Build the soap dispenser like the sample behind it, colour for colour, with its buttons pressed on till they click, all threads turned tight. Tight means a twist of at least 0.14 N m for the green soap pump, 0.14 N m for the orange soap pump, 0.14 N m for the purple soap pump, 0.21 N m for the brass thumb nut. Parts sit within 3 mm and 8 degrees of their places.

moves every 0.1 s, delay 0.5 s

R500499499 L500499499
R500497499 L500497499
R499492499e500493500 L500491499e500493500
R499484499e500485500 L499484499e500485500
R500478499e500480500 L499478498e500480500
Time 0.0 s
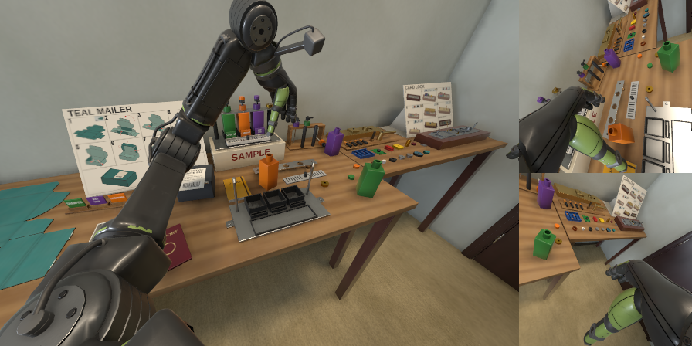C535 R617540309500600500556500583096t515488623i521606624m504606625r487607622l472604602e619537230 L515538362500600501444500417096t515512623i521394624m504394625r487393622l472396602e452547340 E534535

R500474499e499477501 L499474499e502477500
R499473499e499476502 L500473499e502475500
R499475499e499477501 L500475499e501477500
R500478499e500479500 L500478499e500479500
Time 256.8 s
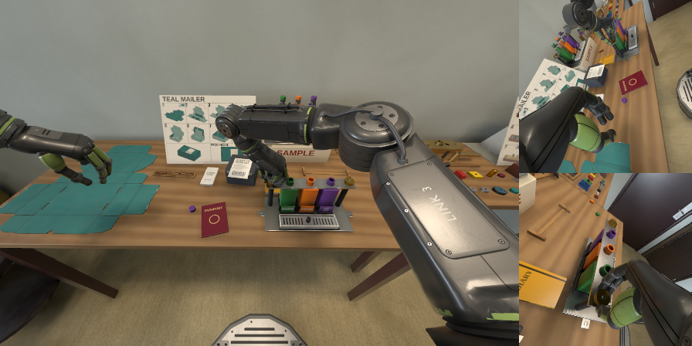C544 R511599347500600501596500472020t513530623i523566625m506564625r490543556l478541551e546538310 L401573323500600501412501453014t515468624i523439626m507439625r490460566l479461559e368552246 E500543

R502496501500497501500t500499500i500501500m500501500
R502493501499479501500t500497500i499503500m500503500e509494500
R501491500500459500500t500496500i499505500m500505500e517483498
R500493498500450500500t501494500i500505500m500505500r500499502l500500503e521475495
R501497497499449500500t501495501i501502500r500498506l500499503e525476494
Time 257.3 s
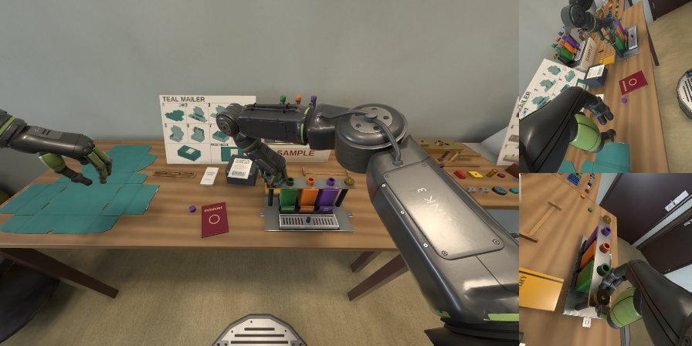C544 R510599347500600501595500468020t514530623i523566625m506564625r490543556l478541551e545539310 L401573323500600501412501453014t515468624i523439626m507439625r490460566l479461559e368552246 E500543

R501499498499450500500r500499504l501498506
R501499498500450500500l500499503
R501499498500450500500r500500502l500500503
R501498499500450500500l500500502
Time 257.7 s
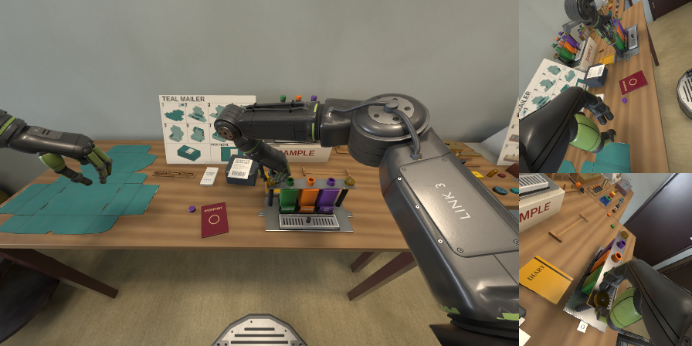C544 R511597347500600501600500499027t514527623i523570625m506569625r490543556l478541551e549535309 L401573323500600501411501453014t515468624i523439626m507439625r490460566l479461559e368552246 E500543

R501499499500449500500r500500502
R501499498500449500500r500500502l500500501
R501500498500450500500l500500501e542508487
R502499499500451501500r500500502
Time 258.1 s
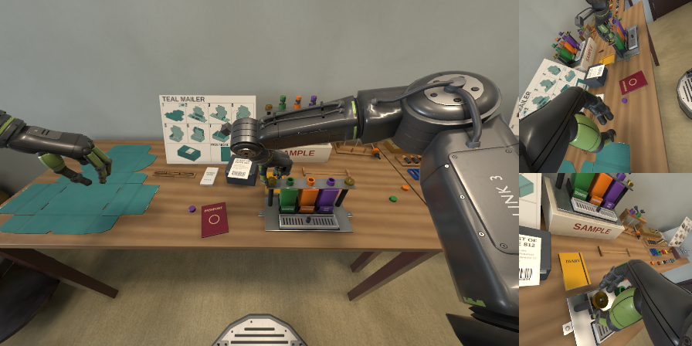C544 R511597347500600500565500576035t514522624i524572625m506572625r490541561l478540556e563527307 L401573323500600501412501453014t515468624i523439626m507439625r490460566l479461559e368552246 E500543

R502499500500455501500
R501499500500460501500r500499501
R501499500500463501500r500499501l501499501
R501499500500464500500e508513499
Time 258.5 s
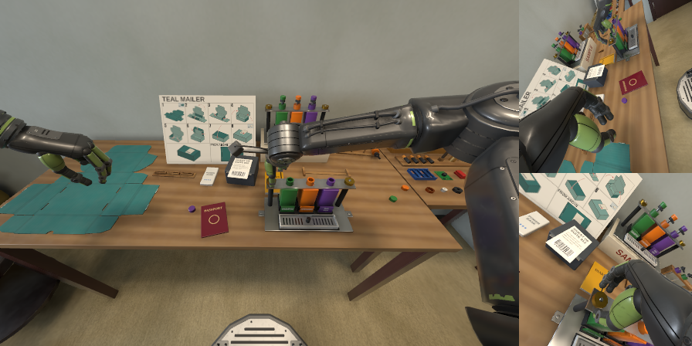C544 R510596347501600500493500600035t514522624i524572625m506572625r490541564l478540558e582529303 L401573323500600501412501453014t515468624i523439626m507439625r490460566l479461559e367552246 E500543

R501499500500465500500e501513503
R501499500500464500500
R502500499501461500500
R502500499501459500500
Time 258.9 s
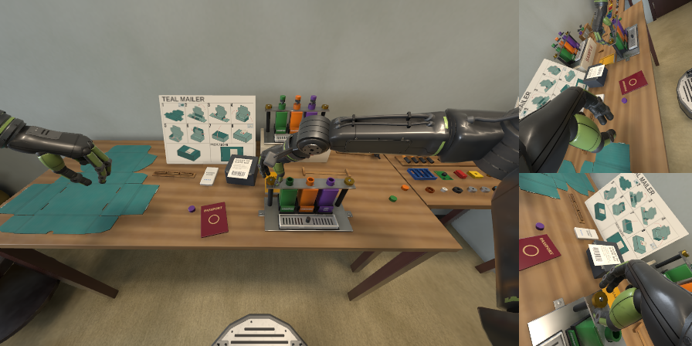C544 R510596347500600500434500575035t514522624i524572625m506572625r490541565l478540559e595534298 L401573323500600501412501453014t515468624i523439626m507439625r490460566l479461559e367552246 E500543

R501499499500455500500e475518515
R501499499500451500500
R500499499501449500500
R500499499501449500500e450504516
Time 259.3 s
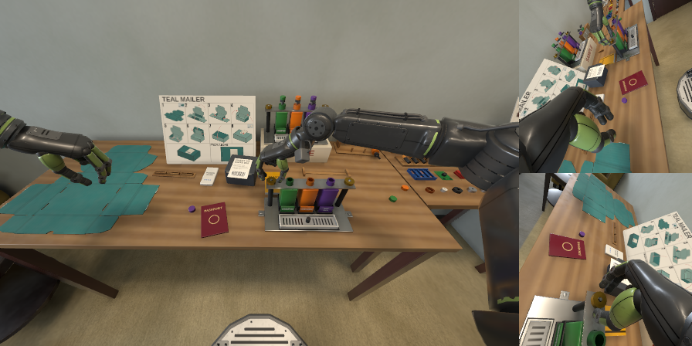C544 R511597347500600500405500530035t514522624i524572625m506572625r490540566l479539560e596541299 L401573323500600501412501453014t515468624i523439626m507439625r490460566l479461559e367552246 E500543

R501500499501449499500
R501502499501452499500
R501501499500468499500
hold
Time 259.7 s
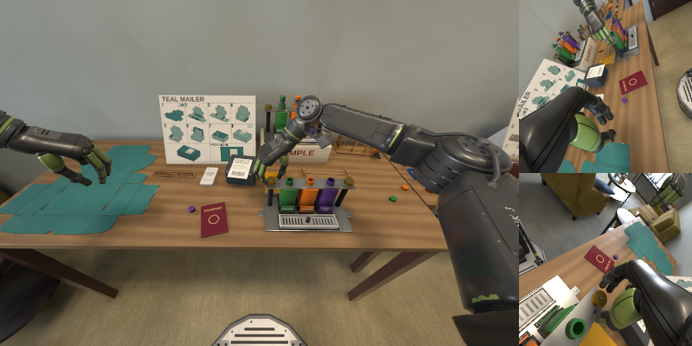C544 R511597347500600501407500462035t514522624i524572625m506572625r490540566l479539560e586550306 L400573323500600501412501453014t515468624i523439626m507439625r490460566l479461559e367552246 E500543

hold
hold
hold
hold
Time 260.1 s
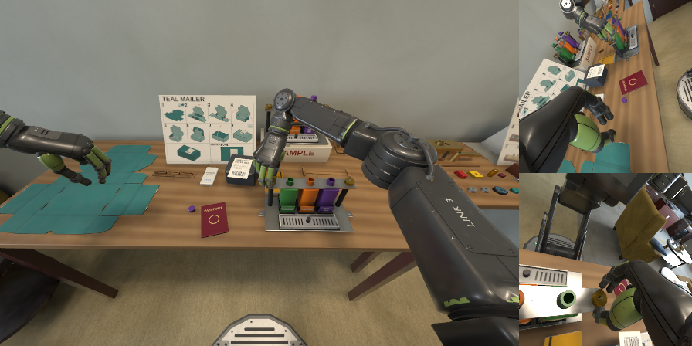C544 R511597347499600501450500413035t514522624i524572625m506572625r490540566l479539560e564551311 L401573323500600501412501453014t515468624i523439626m507439625r490460566l479461559e367552246 E500543

R500503498t501505500i500495500m500495500
R501505497
R502504498t500505500i500495500m501495500
Rt500504500i500495500m501495500
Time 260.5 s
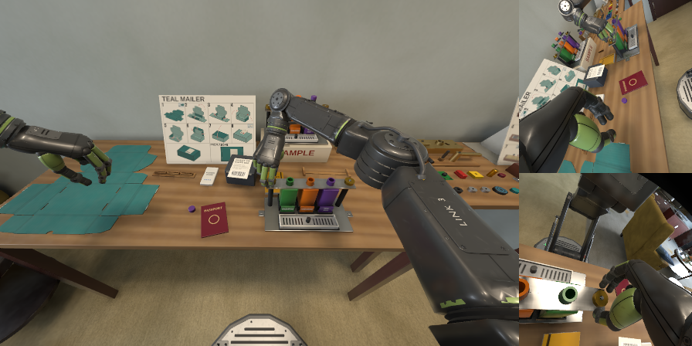C544 R511597347500600501459500409035t514522624i524572625m506572625r490540566l479539560e561551312 L401573323500600501411501453014t515468624i523439626m507439625r490460566l479461559e367552246 E500543

Rt500499500i500495500m500495500
R501499498501499500500t500501500i500499500m500499500
R501499499t501513497i499495498m499496498r500500499l500500499
R501499500500504500500t502525492i498490497m499491496r500500497l500500497e502498499
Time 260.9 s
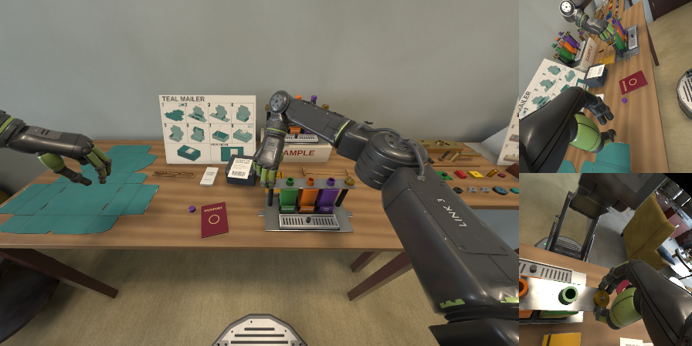C544 R511599347500600501459501409027t515525624i524567625m506568625r490540566l479539560e561552312 L401573323500600501412501453014t515468624i523439626m507439625r490460566l479461559e368552246 E500543

R501499499500522500500t504532488i498485495m499486494l501500497e523498497
R501499499500541501500t504530488r500500497
R501499499500549501500t504530488i497483494m500486494r500500497l501501497e551500489
R501499499500551501500
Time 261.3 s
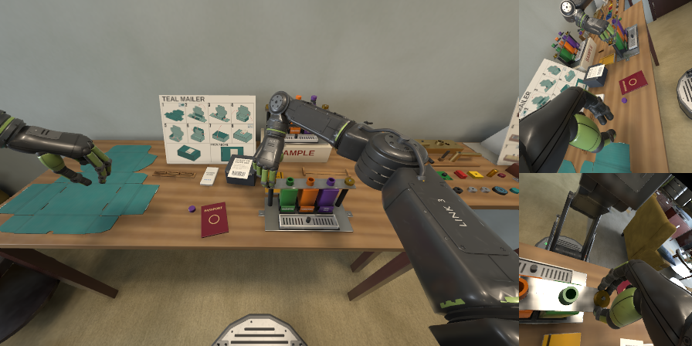C544 R511599347500600501460501408024t515525625i524565626m506565626r490540566l479539560e561552312 L401573323500600501412501453014t515468624i523439626m507439625r490460566l479461559e368552246 E500543

R501499499500552501500r500500497l500500498
R501499499500551501500r500500497l500500498e540487482
R500499499500546500500e528476484
R500499499500542500500e518470486
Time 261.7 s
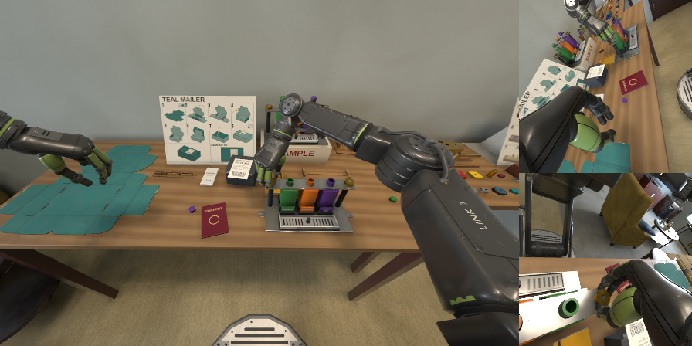C544 R511600347501600501433501426020t514529624i524564625m505564625r490540563l479539557e572553310 L401574323500600501412501453014t515468624i523439626m507439625r490460566l479461559e368552245 E500543

R500499499500539501500t505530488r499501498l500501499
R500499499500536501500e501469492
R500499499500534500500
R500499499500534500500t506530488r500501499l500501499e491477498
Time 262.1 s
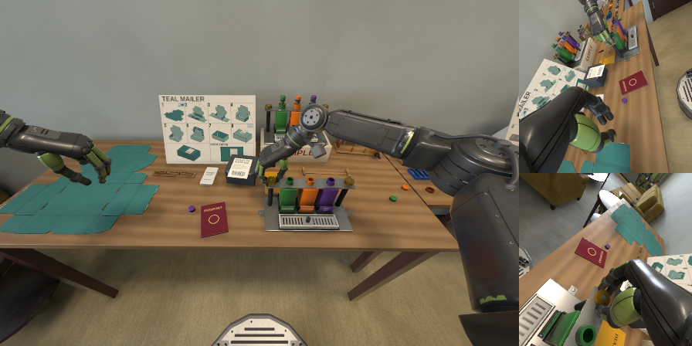C544 R511599347501600501400501502020t514529624i524564625m506564625r491540559l479540553e591549303 L401573323500600501412501453014t515468624i523439626m507439625r490460566l479461559e367552246 E500543

R500499499500535500500e493497503
R500499499500536500500e493512508
R500499499500541500500r500502499
R500499500500547500500
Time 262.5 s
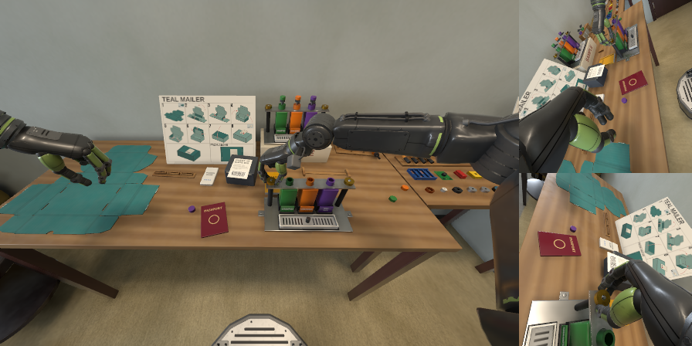C544 R511599347500600500417500555020t513529624i523564625m506564625r490541557l479541552e596536298 L400573323500600501412501453014t515468624i523439626m507439625r490460566l479461559e367552246 E500543

R500499500500551500500
R500499500500553500500
R501499500500553499500t511530488i498485495e451497514
R501499500500553499500t514530488m499484493
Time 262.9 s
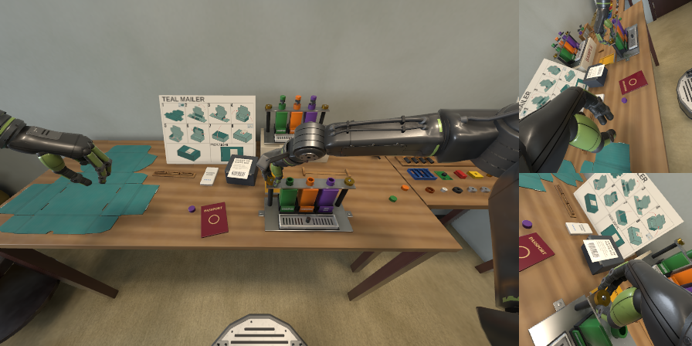C544 R510599347500600500456500590020t512529624i524564625m506564625r490541556l478541551e593533299 L401573323500600501412501453014t515468624i523439626m507439625r490460566l479461559e367552246 E500543

R502499499500541499500t518531488
R503499497499520499500
R504499496499506500500i497491496m498481492
hold
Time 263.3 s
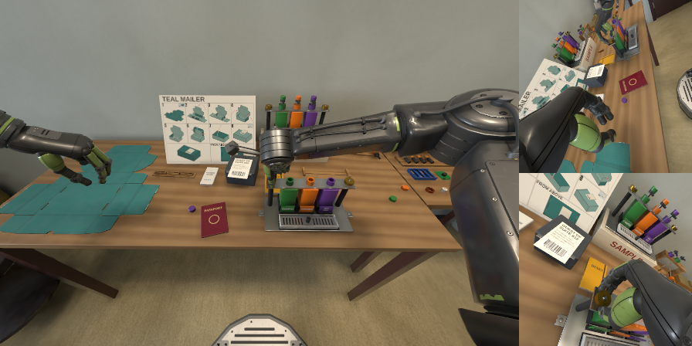C544 R510599347499600500529500596019t506530623i524562625m507565625r490543556l478541551e579532305 L401573323500600501412501453014t515468624i523439626m507439625r490460566l479461559e367552246 E500543

hold
R503499497499520500500e483502502
R503499498499538500500t511529488i497487495
R502499498499543500500e466503502
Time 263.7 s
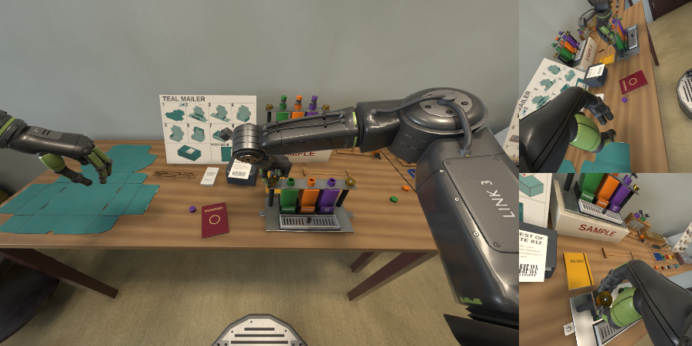C544 R510599347500600501568499573019t511529624i524560624m507567626r490543556l478541551e565532308 L401574323500600501412501453014t515468624i523439626m507439625r490460566l479461559e368552245 E500543

R502499498499541500500e468496498
R502498497500526500500
R502498496499510500500
Rt503527489i497487496m501480491
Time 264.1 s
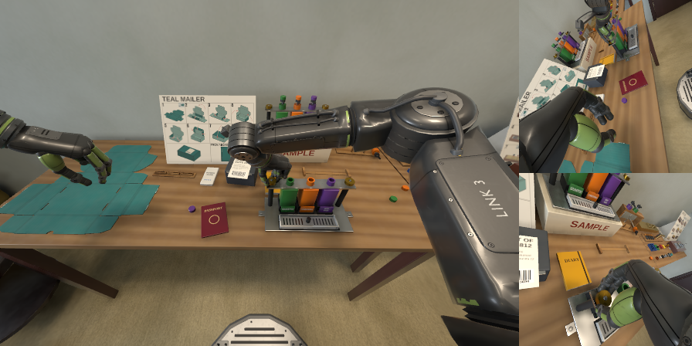C544 R510599347500600501581500559019t513530624i524562625m504566625r490543556l478541551e562533309 L401573323500600501412501453014t515468624i523439626m507439625r490460566l479461559e367552246 E500543

Rt500526490
R502498494499503500500
R501499494499514500500
R501499495499526501500t499527489i497489495e489522505
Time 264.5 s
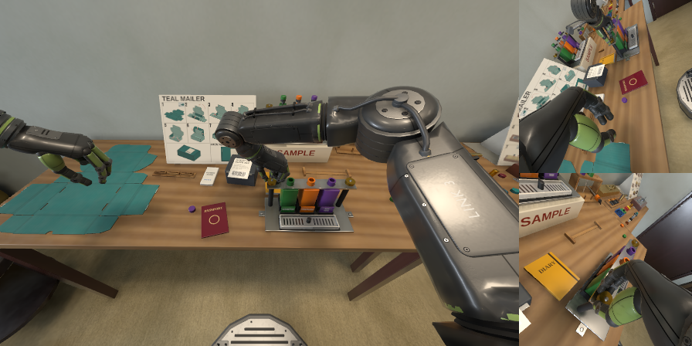C544 R511599347500600502599500517015t521533623i524560624m504566625r490543556l478541551e551532308 L401574322500600501412501453014t515468624i523439626m507439625r490460566l479461559e368552245 E500543

R501499494499531501500e487521504
R500498492498529501500t496522491i498491497m499477490e483507500
R498498491498518501500t495521490i499492497m499482493e487500498
Rt494512495i499491497
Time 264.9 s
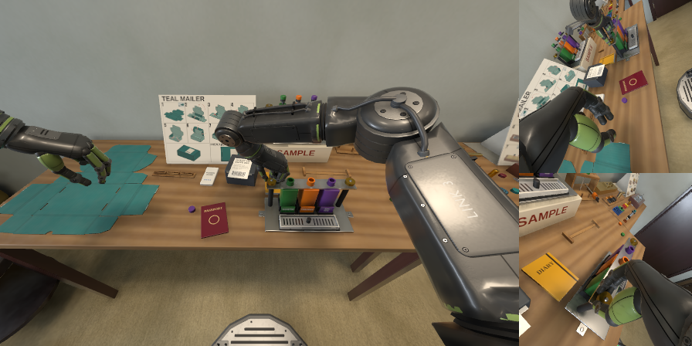C544 R511599348500600502599500512015t520532624i524559625m506566625r490543556l478541551e551533308 L401573322500600501412501453014t515468624i523439626m507439625r490460566l479461559e368552245 E500543

R493498493499501501500t494512494m498485493
Ri498489495m498484493
Rt493512494m499483493
Rt496511495i498487495m499483493
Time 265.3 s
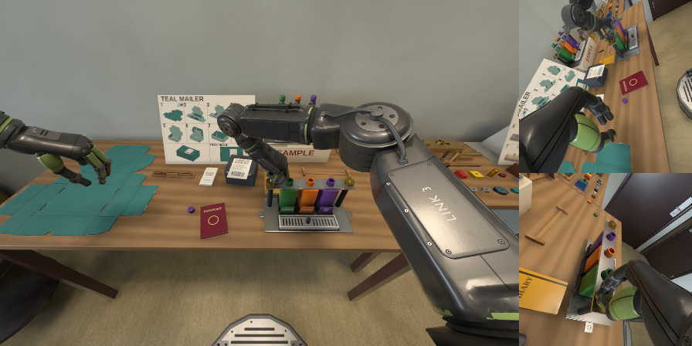C544 R512599347501600502597500474000t525549618i522554623m507562624r490543556l478541551e546538308 L401573322500600501412500453014t515468624i523439626m507439625r490460566l479461559e367552244 E500543

Rt494502499i499493497m499489495r500499502l500500501
Rt491485504i500506500m499501498r500498506l500499503
Rt489473506i501514501m500509500l501498507
Rt488470507i501513501m500510500r500499507
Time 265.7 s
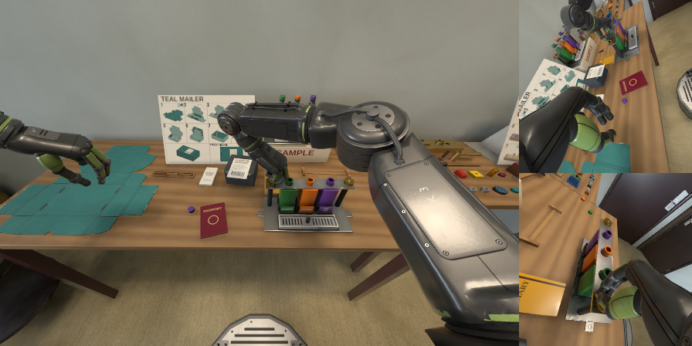C544 R512599348501600502595500468000t526550618i523557624m506562625r490543556l478541551e544538309 L400573322500600501412500453014t515468624i523439626m507439625r490460566l479461559e367552244 E500543

Rt486466507m500509501
R496504495t485468505i500503500m500503500r500499503l500500502
Rt484475501r500500502
Rt497499500
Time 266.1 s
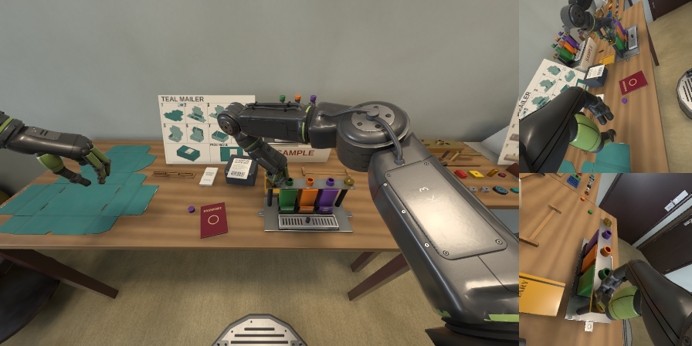C544 R511599348501600502595500468000t527550618i523560625m506563625r490541560l478541553e544538309 L400573322500600501412500453014t515468624i523439626m507439625r490460566l479461559e367552245 E500543

Rt503509500
Rt505511500
hold
hold
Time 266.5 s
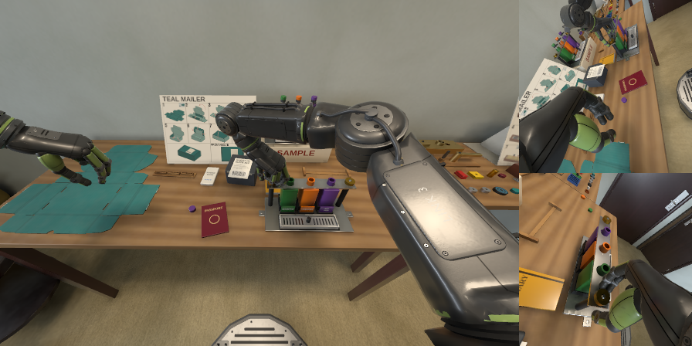C544 R510599347500600501595500468042t513514625i524571626m506573626r490540565l479539559e544538310 L401574323500600501412501453014t515468624i523439626m507439625r490460566l479461559e368552246 E500543

hold
hold
hold
R502499498
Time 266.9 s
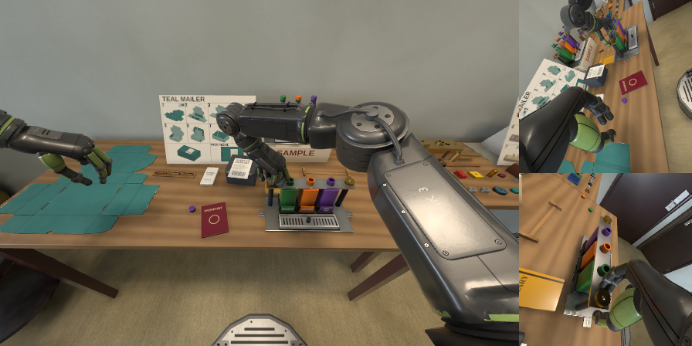C544 R511599347500600501595500468038t514519625i524572625m506572625r490541566l479539559e545538309 L401573323500600501411501453014t515468624i523439626m507439625r490460566l479461559e367552246 E500543

hold
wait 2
R501491499t500491500i500509500m500509500
R503483499500499500500e498487497
R509476497500493500500e508478495
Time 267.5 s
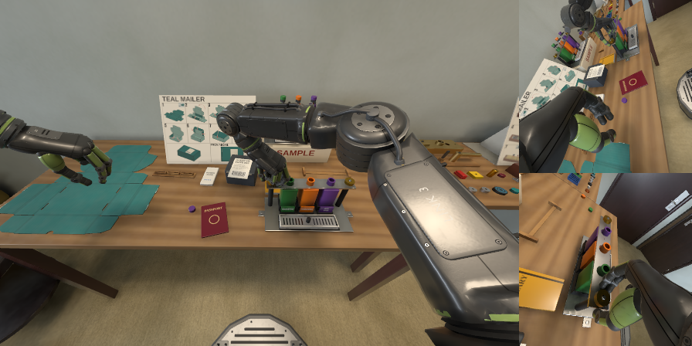C544 R511599347500600501595500468035t515521624i524572625m506572625r490541566l479539559e545538310 L401573323500600501412501453014t515468624i523439626m507439625r490460566l479461559e368552246 E500543

R517474494500484500500e519470493
R530474491500473500500e532455485
R540477489500465500500e546453479
R541483488500464500500e552468480
R536491489499468500500e549483483
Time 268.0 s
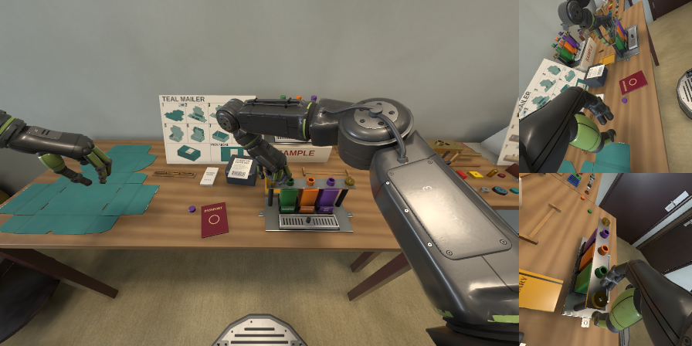C544 R511596347500600501595500468045t515517625i524577626m506577626r490541566l479539559e545535309 L401573323500600501412501453014t515468624i523439626m507439625r490460566l479461559e368552246 E500543

R524501493499478500500
R512507496500488500500
R504506498
hold
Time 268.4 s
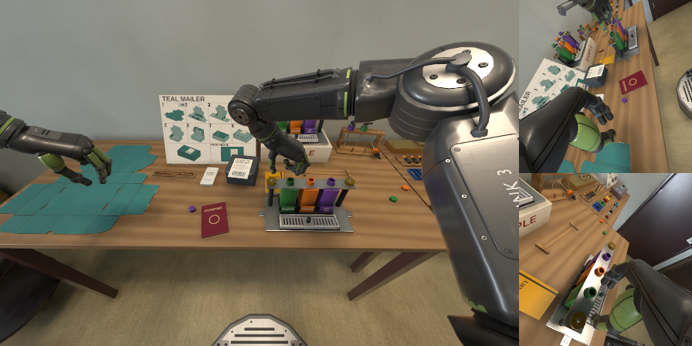C544 R523585344500600501600500506053t514513624i524580625m506581625r490541566l479539559e560518303 L401573323500600501412501453014t515468624i523439626m507439625r490460566l479461559e368552246 E500543

hold
hold
B501500501
B505496509
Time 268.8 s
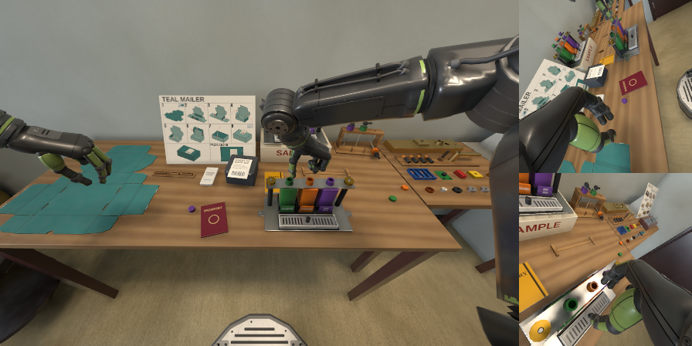C544 R533584341499600501591501540053t514512624i524580625m506581625r490541566l479539559e575514298 L401573323500600501412501453014t515468624i523439626m507439625r490460566l479461559e367552246 E500543

B514489524
B525481541
B534475554
B540472562
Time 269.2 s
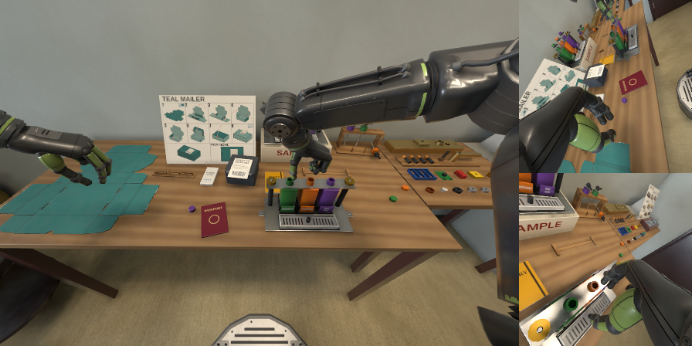C544 R533585341499600501591501541053t514512624i524580625m506581625r490541566l479539559e576514298 L401573323500600501412501453014t515468624i523439626m507439625r490460566l479461559e367552246 E500543

R501501502 B542470566
B541471566
B537474560
B530479549
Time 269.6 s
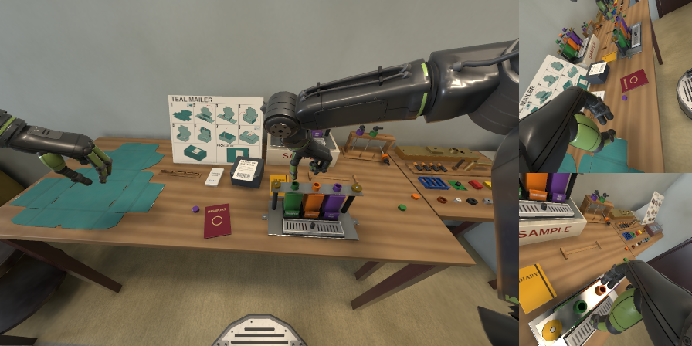C543 R534584341499600501591500541053t514512624i524580625m506581625r490541566l479539559e577514299 L401573323500600502412501453014t515468624i523439626m507439625r490460566l479461559e369552248 E500543

B521485534
B510493518
hold
hold
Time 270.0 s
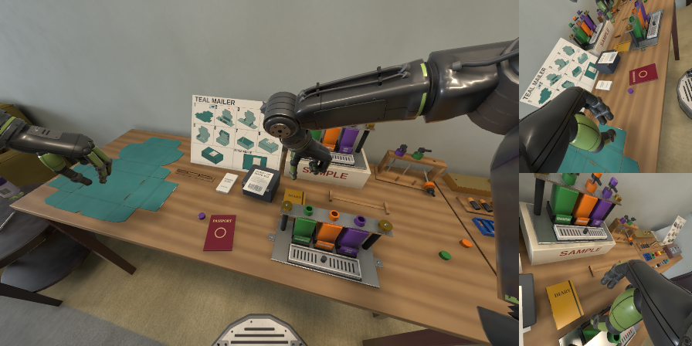C544 R533585341499600500591501541053t514512624i524580625m506581625r490541566l479539559e575514297 L400573323500600501412500453014t515468624i523439626m507439625r490460566l479461559e367552246 E500543

hold
hold
hold
hold
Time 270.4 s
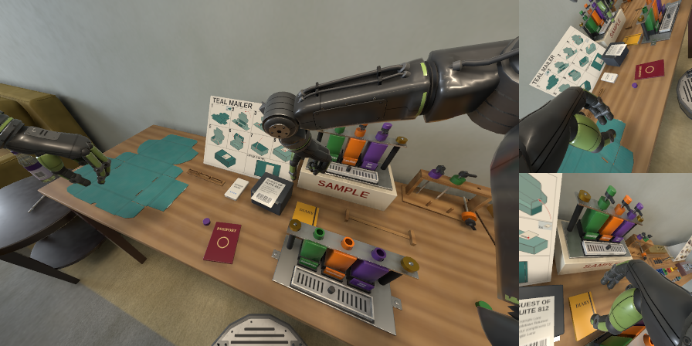C544 R533585340499600500591501541053t514512624i524580625m506581625r490541566l479539559e575514297 L400573322500600501412500453014t515468624i523439626m507439625r490460566l479461559e366552244 E500543

hold
hold
R507494499
R517490502500501500500
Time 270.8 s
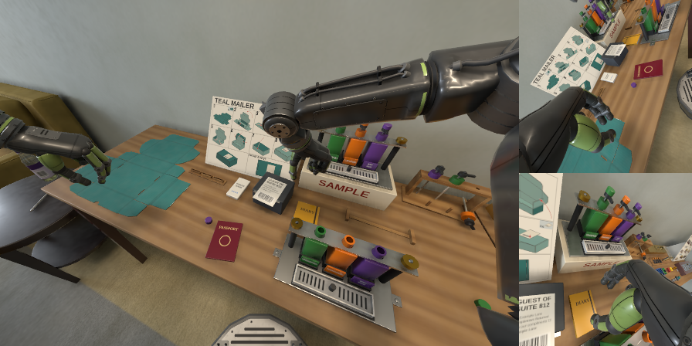C543 R533584341499600501591500541053t514512624i524580625m506581625r490541566l479539559e576514299 L401573323500600501412501453014t515468624i523439626m507439625r490460566l479461559e368552247 E500543

R533490504500502500500
R548491506500503500500
R556493507500503500500e538502482
R559496508500503500500e537504480
